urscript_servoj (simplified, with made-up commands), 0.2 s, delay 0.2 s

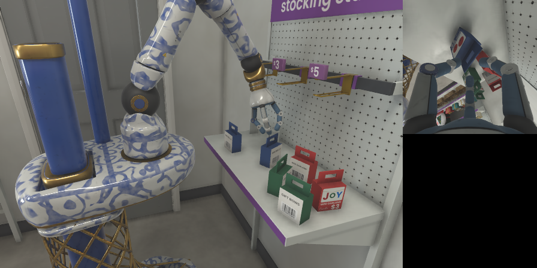R joints 17 23 23 116 -44 45 108, 494 -71 138, 13 -35 -93, 29 -88 37, 40, tips 0 -27 147, 24 14 147, -24 14 147. Torso joints 578. Base. Camera -79 -716 461, 39 84 -38, 90 -43 -2
servoj([0.3001, 0.4053, 0.4021, 2.0264, -0.7743, 0.7875, 1.8851])
rq_move(184)
set_thumb([0.000, -0.027, 0.147])
set_index([0.024, 0.014, 0.147])
set_middle([-0.024, 0.014, 0.147])
set_torso([0.578])
set_base([0.000, 0.000, 0.0000])

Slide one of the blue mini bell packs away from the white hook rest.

servoj([0.2988, 0.4361, 0.3913, 1.9983, -0.7772, 0.7943, 1.8875])
rq_move(183)
set_thumb([0.000, -0.028, 0.147])
set_middle([-0.024, 0.013, 0.147])
set_base([0.000, 0.000, -0.0001])
